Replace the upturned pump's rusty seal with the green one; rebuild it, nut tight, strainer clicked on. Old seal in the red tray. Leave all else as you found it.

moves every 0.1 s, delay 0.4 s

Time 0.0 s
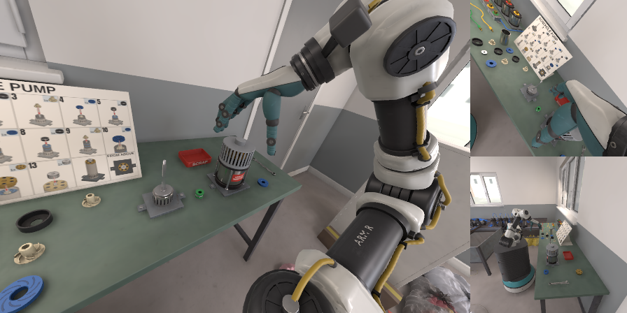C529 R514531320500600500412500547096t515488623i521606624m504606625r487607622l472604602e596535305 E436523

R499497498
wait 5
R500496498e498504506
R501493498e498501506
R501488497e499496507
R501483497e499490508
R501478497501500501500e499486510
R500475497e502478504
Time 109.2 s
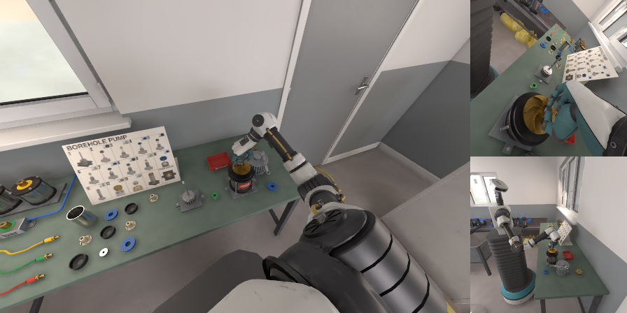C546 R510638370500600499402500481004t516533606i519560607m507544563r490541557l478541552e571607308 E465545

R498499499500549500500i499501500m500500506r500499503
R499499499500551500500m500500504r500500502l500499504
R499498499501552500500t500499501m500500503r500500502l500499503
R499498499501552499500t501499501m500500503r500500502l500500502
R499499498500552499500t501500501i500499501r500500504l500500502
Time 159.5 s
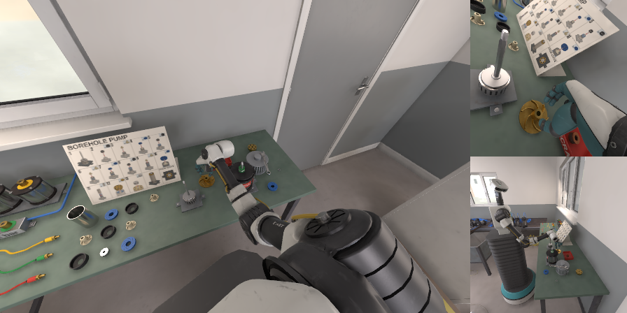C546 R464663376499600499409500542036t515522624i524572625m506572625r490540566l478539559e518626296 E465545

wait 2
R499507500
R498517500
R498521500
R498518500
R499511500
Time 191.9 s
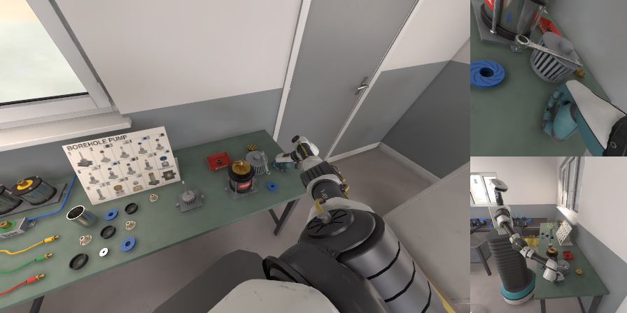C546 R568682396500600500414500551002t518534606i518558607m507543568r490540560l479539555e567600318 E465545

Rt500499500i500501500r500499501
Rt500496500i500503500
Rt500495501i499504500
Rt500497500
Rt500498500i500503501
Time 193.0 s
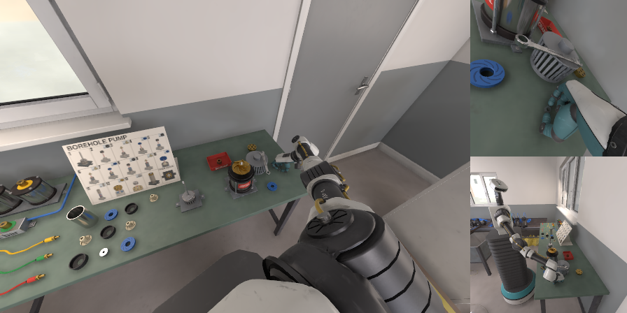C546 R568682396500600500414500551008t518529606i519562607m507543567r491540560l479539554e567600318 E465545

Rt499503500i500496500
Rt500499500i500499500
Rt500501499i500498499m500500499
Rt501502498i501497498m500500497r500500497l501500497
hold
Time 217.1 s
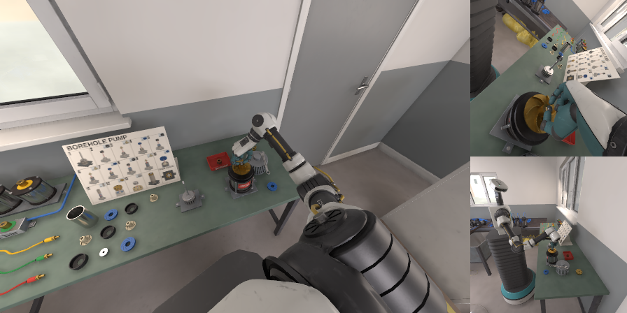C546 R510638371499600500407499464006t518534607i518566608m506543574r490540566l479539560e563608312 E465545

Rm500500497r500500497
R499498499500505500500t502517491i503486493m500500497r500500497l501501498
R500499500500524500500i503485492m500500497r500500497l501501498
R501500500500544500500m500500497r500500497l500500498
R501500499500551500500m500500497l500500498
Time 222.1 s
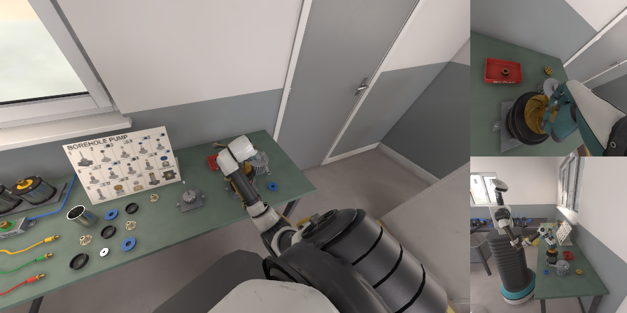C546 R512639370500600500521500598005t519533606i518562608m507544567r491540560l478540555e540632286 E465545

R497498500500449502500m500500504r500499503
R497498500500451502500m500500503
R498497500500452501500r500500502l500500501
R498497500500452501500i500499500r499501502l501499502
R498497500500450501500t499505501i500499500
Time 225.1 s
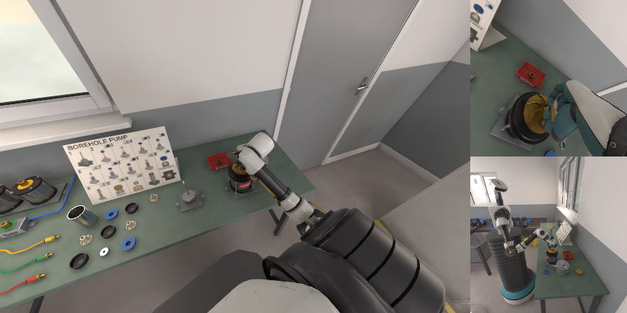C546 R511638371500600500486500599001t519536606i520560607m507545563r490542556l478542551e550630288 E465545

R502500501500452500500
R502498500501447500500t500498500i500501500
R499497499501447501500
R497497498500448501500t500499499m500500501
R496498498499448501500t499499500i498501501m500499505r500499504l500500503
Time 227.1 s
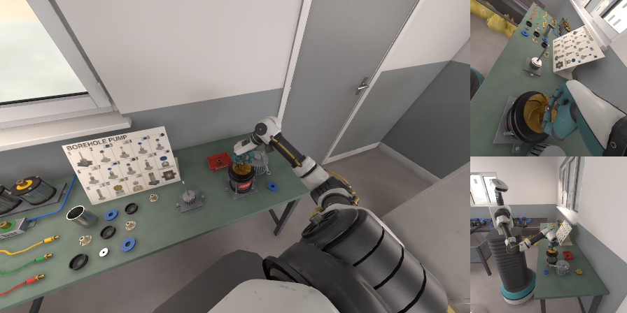C546 R511638370501600499400501507004t517534605i518561608m506544574r490540566l479539559e576606306 E465545

R500499498500551500500t501515491m500500497r500500497l500500498
R500499498501553500500i503481487m500500497l500501498
R500500498501552500500m500500497r500501497l500501498
R500499498500554499500t500509495i501489493m500500499r500500499l500500499
R499499498499556499500t500501500i501499500m500500502r500500501l500499501
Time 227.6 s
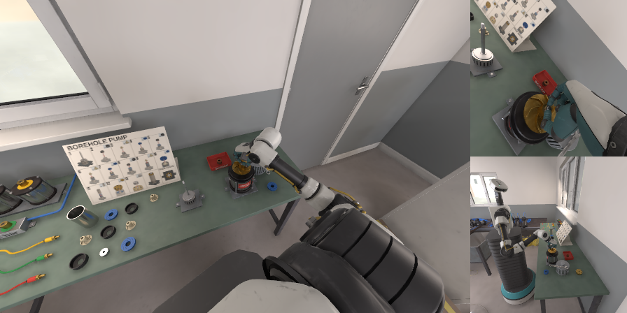C546 R511638371500600499446501584002t519535605i519560609m506544568r490540560l479539555e570621292 E465545

R499499498499538499500t499498500i500503500m500500502
R499499499500496499500t500495502i501505500
R501499501501461499500t500495501i501505500
R502498501501447500500
R501498499500447500500t499499500i499502500m500500503r500500502l500500502
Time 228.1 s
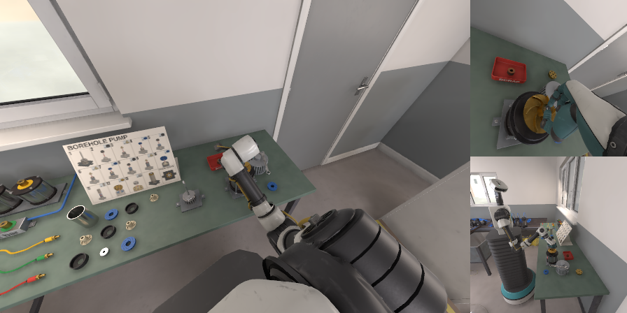C546 R512638370499600500535501594002t519535605i518560609m506544567r490540559l479539553e533632287 E465545

R498497498500447501500i499500499m500500504r500501503l500500503
R496497498500447501500t499499500m500500505r500500504l500500503
R496498499500449501500r500501503l500500503
R497498500500451501500m500500503r500500502
R497498500500452501500i499500500r500500502l501500502
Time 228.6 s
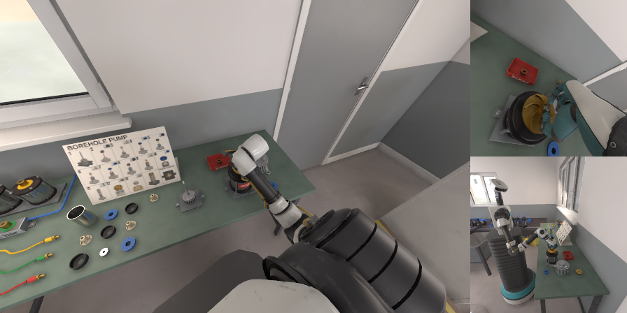C546 R512639371501600500478500598009t519530606i519565609m506544568r490540560l478539554e558627289 E465545

R497497501500452501500
R498498500500452501500t500503501
R497498500500449501500t500505501
R497498499500447501500t500504500
R496497499500459501500
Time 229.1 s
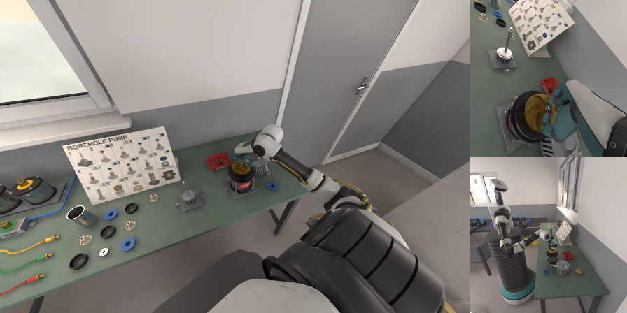C546 R511639370501600500408501538010t518530606i518565608m506544574r490540565l479539559e580606303 E465545

R498497498500480500500
R500498498t500498500
Rt500502498i501494498m500500499r500500499l500500499
Rt501510494i502487494m500500497r500500497l500500497
Rt502517490i504482490m500500497
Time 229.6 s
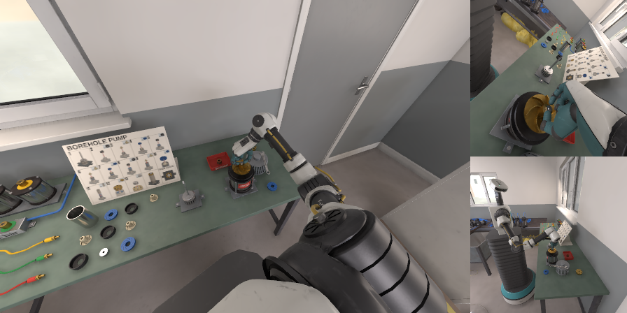C546 R510638371499600500406499465006t518534607i517565608m506544574r490540566l479539559e564608312 E465545

Rt502516491i503486492m500500497r500500497l501500497
R500499500500516500500t502517491i503485492m500500497r500500497l501501498
R500499500500537500500m500500497l501501498
R501500499500550500500m500500497r499500497l500500498
R501500499500551500500m500500497l500500498
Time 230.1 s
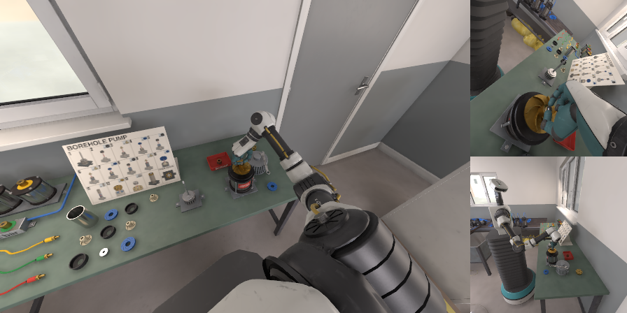C546 R510638370500600500408500460002t518535605i518560606m506544572r491540563l479539557e562608313 E465545

R501500499500549500500m500500497r500501497l500500498
R501500499500548500500
R501500499500548500500m500500497r500501498l500501498
R501500499500549500500
R501500499500551500500
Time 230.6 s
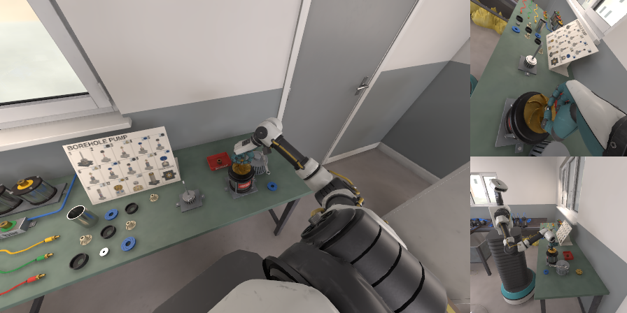C546 R511638371501600500402500518001t518536606i519560607m506544567r490540559l479540554e578605305 E465545

R501500499500553500500m500501499r499501499l500501499
R501500499500553500500
R501500499500553499500t501512492i502488493r500501500
R500500498499556499500t500504498i500496498r501500500
R500500498499551499500t499499500i499502500m500499501l500499501
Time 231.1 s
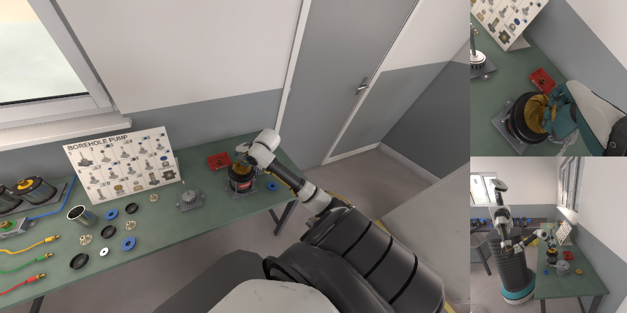C546 R511638371500600500447500585001t518536606i519560607m506544563r490541557l478541551e573618293 E465545

R500500499500514499500t499497500i499504500r500499500
R501500500501472499500t500496501i500504500
R502499500501449500500
R501498500500446500500t500499500
R498498499500447500500
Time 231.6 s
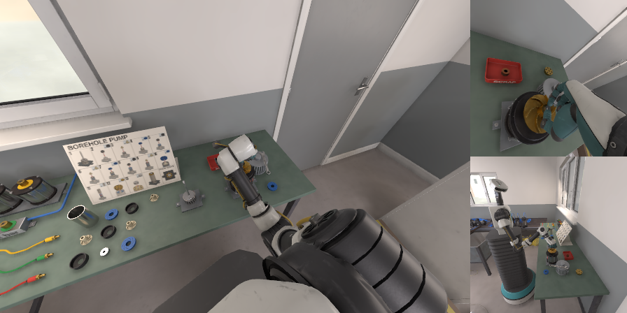C546 R512638370499600500536501593002t519536606i519560607m506544563r491542556l478541551e534632287 E465545

R496498499500448501500t499499500i499500501m500500503r500499502l501500502
R496497498500448501500t499498500m500500506r500499506l501498503
R497497499500450501500m500499507r500499505l501499505
R497498500500451501500i499501500m500500506l500499503
R497498500499452501500t500499500m500500505r500500502l500500502
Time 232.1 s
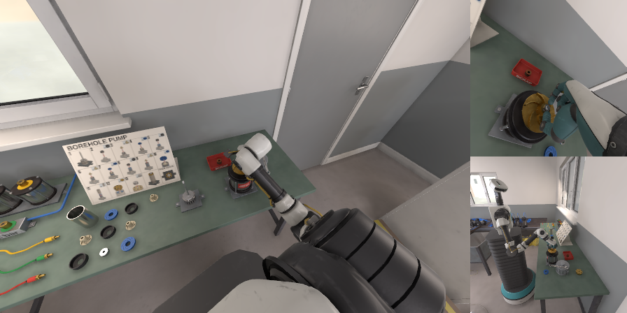C546 R512639371501600500468500595007t519532606i519564607m506544563r490541556l478541551e562625290 E465545

R497497500499452501500r500500502l500500502
R497497500500451501500t500505500i500496500r500500504l501500503
R497498500500447501500t500505500
R497498499500459501500i501495500
R498498499500498501500t500502500i500501500l500500501
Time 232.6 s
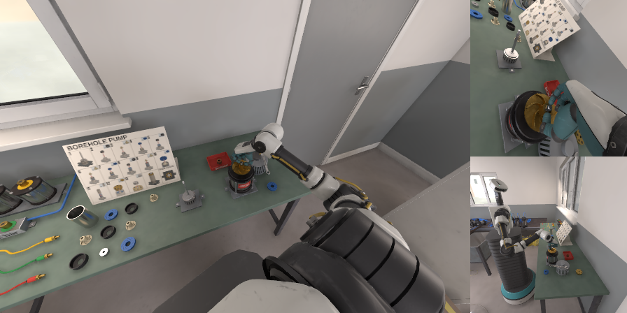C546 R511639371501600500404501529009t518530606i518565607m506543573r490540562l478539557e579606304 E465545

R502499499500533500500t499500500i500501500
R503498498500549499500t500503498i501495498r500500499l500500499
R502497497500550500500t501510494i502487494m500500497r500500497l500500497
R500498498500550500500t502516490i503481489l501500497
R500499499501549500500i504481488m500500497r500500497l501500497
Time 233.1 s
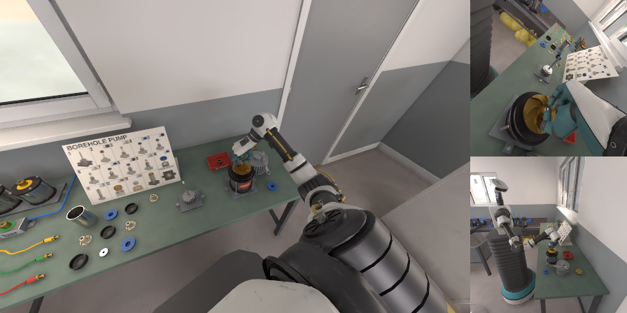C546 R510639370500600500403500475003t518534607i518561608m506543574r490540566l479539559e568608310 E465545

R500499498501550500500i504480488m500500497r500500497
R500499498501552500500m500500497r500500497l500500498
R500499499500553500500t501515491m500500497r500500497l500500498
R499499498500550500500t500511494i503485491
R499499498500533499500t500504498i501495497m500500501r500500501l501500500
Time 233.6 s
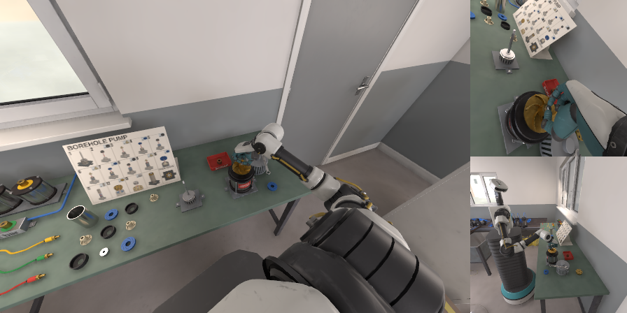C546 R511638371500600500422501563001t518536605i518561608m506543570r491540562l479539556e580611297 E465545

Rt500499500i499502500l500500502
Rt500496502i498504500
R500499499500500500500t500495501i499506500l500500501
hold
Rm500500503r500500502l500500502
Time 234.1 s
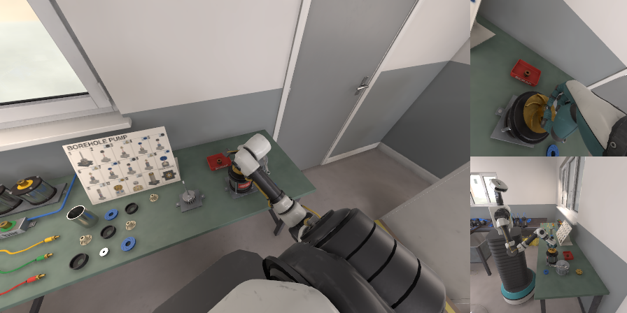C546 R512638370500600500484500599000t519536605i520560609m506543567r491540560l479539554e556628289 E465545

Rt499498500m500500504r500500503
Rt499498500i500500499m500500504r499501503
Ri500499499r500500502l500500502
R499499499r500500502
Rm500500501
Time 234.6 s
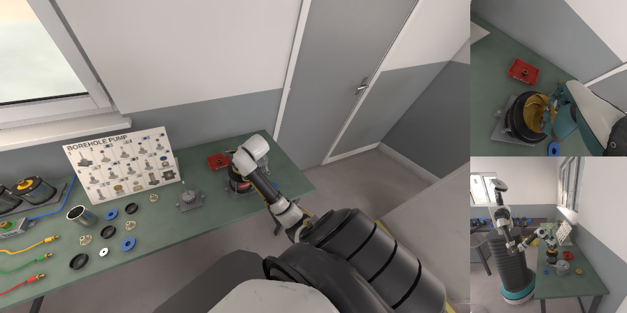C546 R512638370500600500486500599008t519531606i518566608m506543570r491540562l479539556e555629288 E465545

hold
Rl500500501
hold
hold
R499499500
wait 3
R499491499
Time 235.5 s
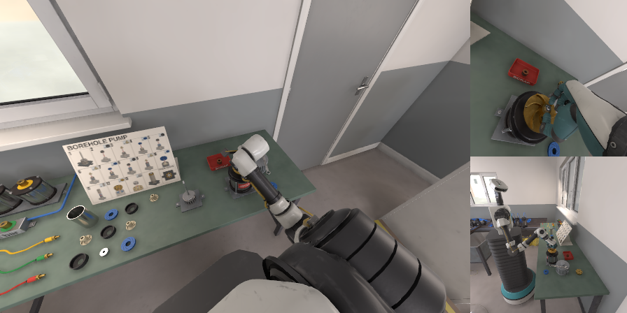C546 R511638370500600500486500599010t518530606i518565608m506543574r490540566l478539560e555629288 E465545

R499483499
R499480500
R499483499
R499488499
R499493499
hold
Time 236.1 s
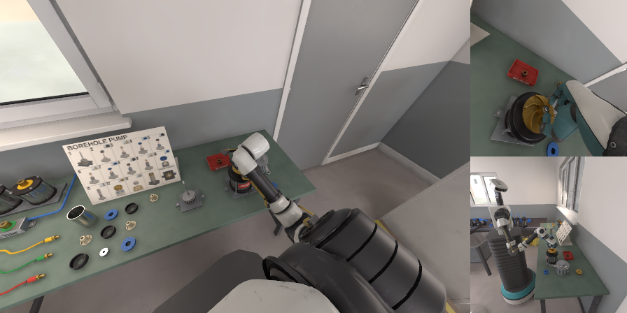C546 R511635370500600500486500599010t518530606i518565608m506543574r490540566l478539560e554628291 E465545

R499498499
hold
hold
hold
Rt500499502i500501502m500500501
Rt500492509i499509511m499501512
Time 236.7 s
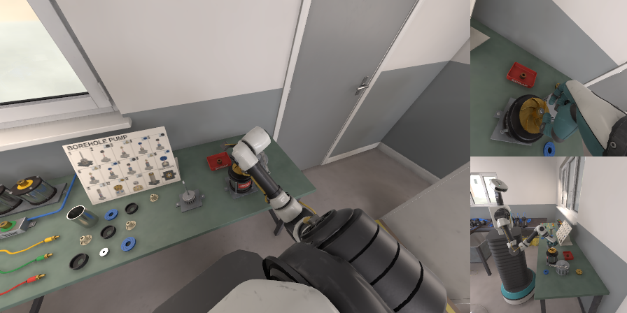C546 R511631370500600500486500599010t518530606i518565608m506543574r490540566l478539560e554627292 E465545

Rt501478517i500523517m498512533
Rt500468515i503534513m499542546
Rt500468507i506528505m501555536
Rt497481500i506515499m502547516
Rt497491499i504505499m502527503
Rm500511499
Rm500504499
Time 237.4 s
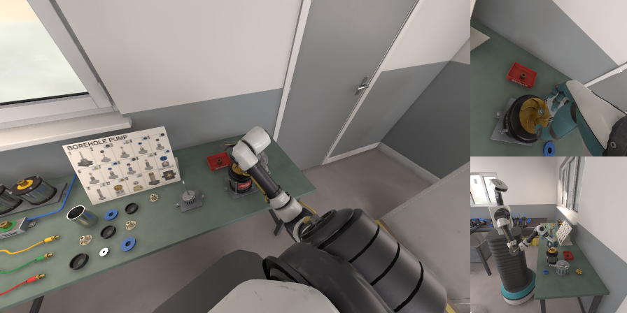C546 R511631370500600500486500599065t518502624i519597626m504568618r490540566l478539560e554627292 E465545

hold
R499497501498502501500t500516501i500488501m500489500
R500494503494506504500m500487500
R500493509488511508500t500513500i500488500m500487500
R500494516483515511500t500511499i500490499m500488500
R499498523479517513500t500514500i500489500m500488500
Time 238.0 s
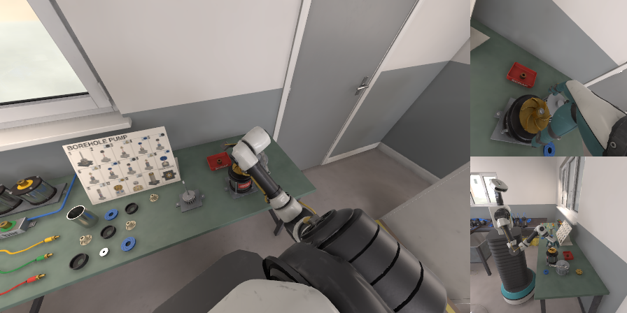C546 R511631370500600500486500599096t515488623i524605625m506606625r490540566l478539560e554627292 E465545

R499504528476519515500t500515500i500488500m500488500
R499509529475520515500t500512500i500488500m500488500
R500511529476520515500t500509500i500488500m500488500
R500512527476520514500t500508500i500488500m500488500
R500512524476520514500t500501500i500498500m500499500
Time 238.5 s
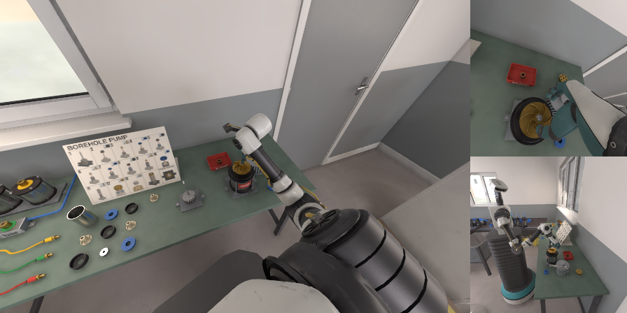C546 R511630377480595476506526596055t515514624i524583625m506584625r490540566l478539560e556617307 E465545

R500511520477520513500t501513497i499493498m500494498r500501498l501500498
R502510517478519512500t500501500i500499500m500499500r499500500l501500500
R502508513481517510500t501510497i499492498m500493498r500500499l500500499
R502505509485513508500t499497501i501500501m500498501r500500501l500500501
R501503505490509505500t500507498i500497499m500496499r500501500l500500499
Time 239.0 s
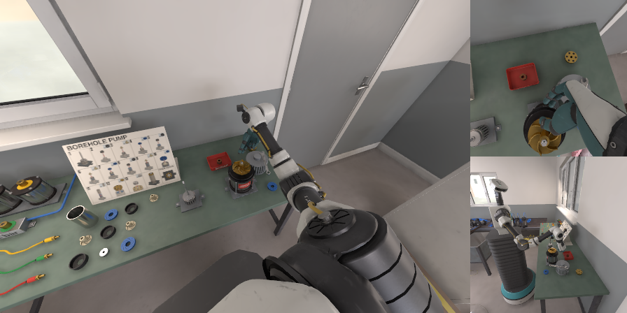C546 R510635390444568453523568570029t515525624i524569625m506570625r490540566l478539560e550606320 E465545

R500501502494506503500t499494502i501503501m500502501r500500501l500500501
Rt501508498i499495499m500496499r500500499l500500499
R500499498499502501500t500495502i500502501m500502501r500500501l500500501
R500498498m500501501
hold
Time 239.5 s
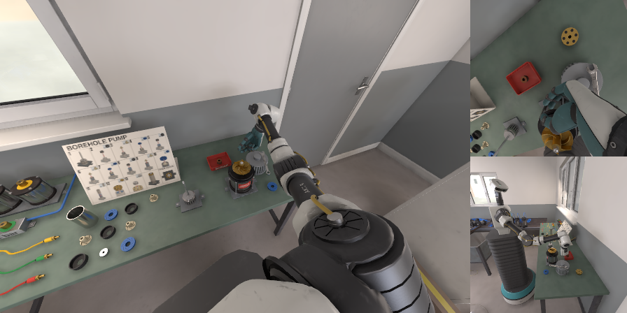C546 R510638396425545452525587543017t515532623i523564625m506564624r490540565l479539559e545599325 E465545

hold
hold
hold
R500497497
hold
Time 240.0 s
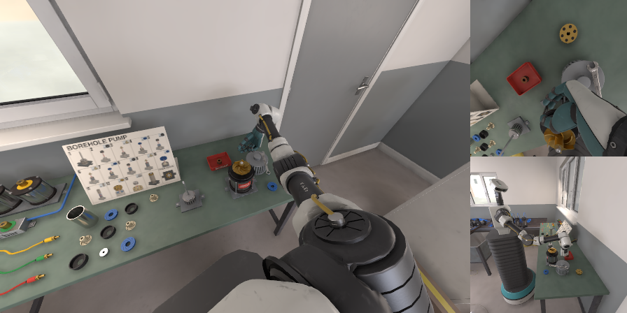C546 R510638396422543454525588540021t515529625i523565625m506565625r490540566l478539560e545598326 E465545

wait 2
B499498495
B497492481
B495484463
B493478450
B492477448
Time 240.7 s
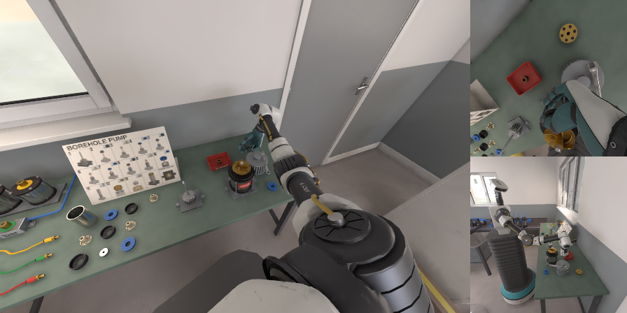C546 R510638396422543454525588540021t515529625i523565625m506565625r490540566l478539560e546599326 E465545

R501498498 B494481456
B496489474
hold
hold
hold
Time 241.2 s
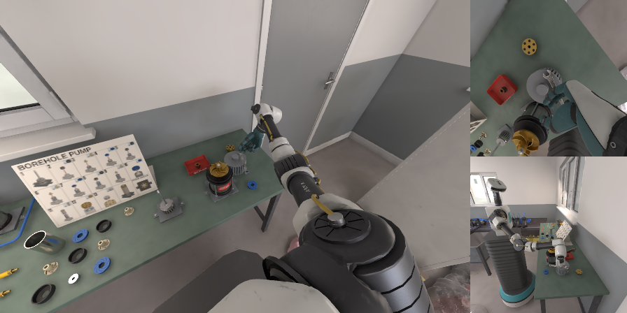C546 R510638396422542454524588540021t515529625i523565625m506565625r490540566l478539560e543598326 E465545

hold
R505500500500500500500
R504499499
hold
hold
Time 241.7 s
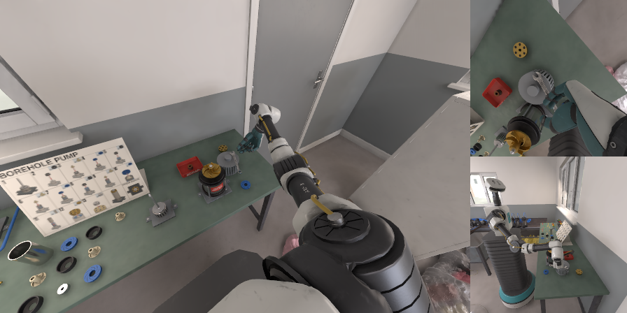C546 R510638396422543454525588540021t515529625i523565625m506565625r490540566l478539560e547599326 E465545

hold
hold
R502502496498502501500
R505507493495504503500
R508513490492507505500
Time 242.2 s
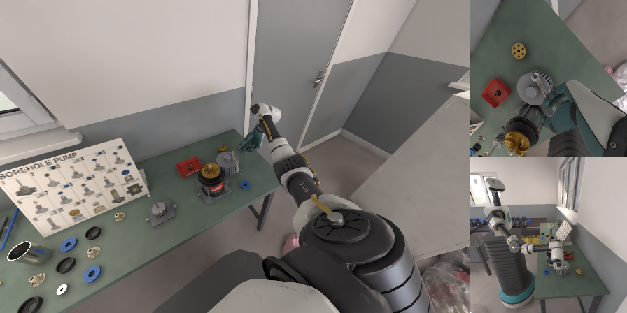C546 R510638396422543454525588540021t515529625i523565625m506565625r490540566l478539560e546599325 E465545

R509517487490509507500
R510520485488511507500
R510520484487511507500
R509518485488510507500
R507516486490509507500
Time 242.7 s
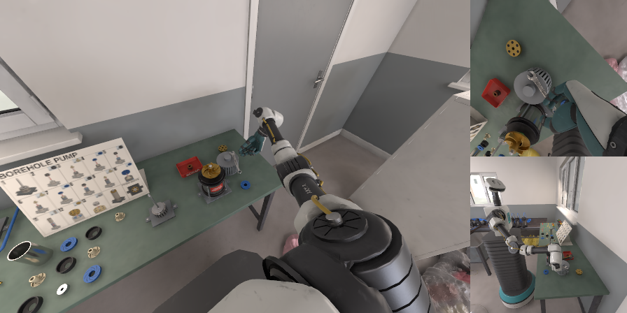C546 R512642394417535456523592531021t515529625i523565625m506565625r490540566l478539560e548600324 E465545

R506512488492507505500
R505508491494505503500
R503504493496503502500
R501501495
R500500497500501500500
